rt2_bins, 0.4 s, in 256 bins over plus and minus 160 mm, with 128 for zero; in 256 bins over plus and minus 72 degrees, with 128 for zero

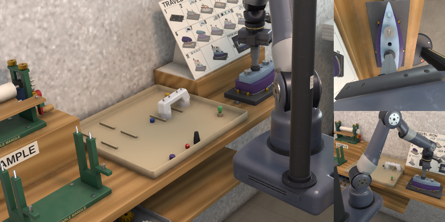R 427 -272 117, 0 0 -100, -95 -32 0, 0. Base. Camera -758 1189 850, 68 -59 -44, -68 -73 -8

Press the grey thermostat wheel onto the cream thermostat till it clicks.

0 128 128 123 128 128 128 255 128 128 128
